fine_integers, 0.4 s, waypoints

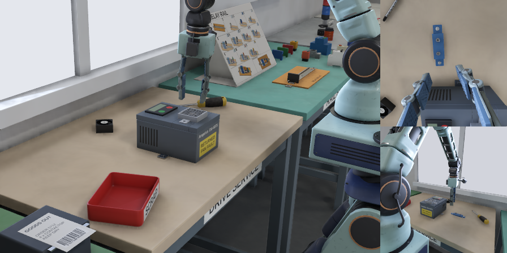R 518 18 115, 5 0 -100, -97 -25 -5, 53. Base. Camera -253 1296 593, 48 -80 -36, -85 -53 3
51781,1807,11450,-24534,19073,-660,5291,0,0,0

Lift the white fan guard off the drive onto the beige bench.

47654,7155,16646,-28222,12154,-2174,7988,-2,19,0
